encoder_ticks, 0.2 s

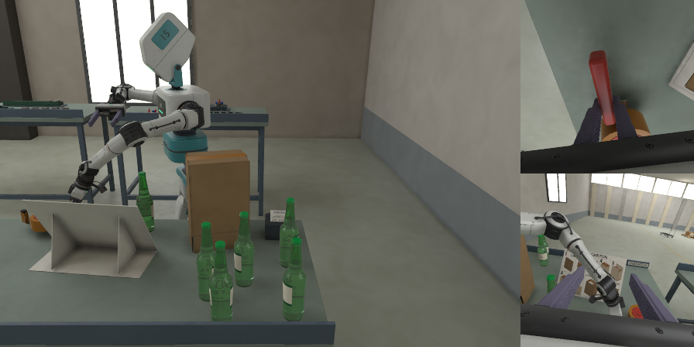R joints 94 49 -89 131 51 -21 45, 425 64 1177, 37 90 -24, 92 -38 0, 88. L joints 88 30 -125 81 69 -35 -127, 607 179 789, 42 -12 -90, 26 96 0, 22. Torso joints 393. Base. Camera 485 1979 1592, -38 -86 -34, -92 40 1
3116,2605,1033,3539,2630,1811,2556,88,3047,2393,629,2969,2832,1649,603,22,393,0,0,2048

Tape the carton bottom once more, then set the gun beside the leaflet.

3114,2607,1033,3540,2628,1812,2557,88,3001,2391,653,2945,2784,1656,616,0,394,0,0,2048
